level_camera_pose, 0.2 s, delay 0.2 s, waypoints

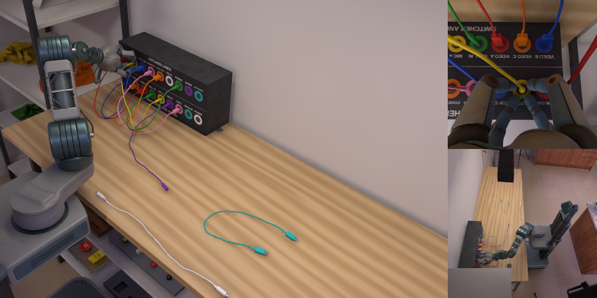R -336 852 1636, 59 46 67, -32 -62 71, 24, tips 0 -24 157, 24 0 157, 0 19 154, -19 0 154. Base. Camera 1026, 3 62 79, 100 -5 0
R416713659559546567468438571024t500500500i500500500m500500500r500500500 B500500500

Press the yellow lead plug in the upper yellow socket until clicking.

R413711655559544567468437570035i501500500m500509503r491500503
